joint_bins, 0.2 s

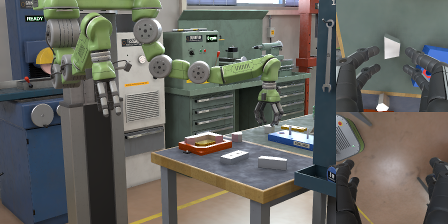R joints 9 0 94 30 110 165 118, 542 -249 232, 9 6 -99, 94 -34 7, 126, tips 18 -74 147, 18 74 147, -18 74 147, -18 -74 147. L joints 46 20 49 34 135 127 -83, 450 583 55, 0 0 -100, 99 15 0, 43, tips 18 30 146, 18 -30 146, -18 -30 146, -18 30 146. Torso joints 732. Base. Camera 1737 -860 476, -80 56 -19, 58 82 -3

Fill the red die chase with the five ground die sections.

128 128 128 128 128 128 128 255 128 128 128 128 128 128 128 128 128 128 128 128 127 128 124 129 130 124 130 88 128 128 128 128 128 128 128 128 128 128 128 128 128 128 128 128
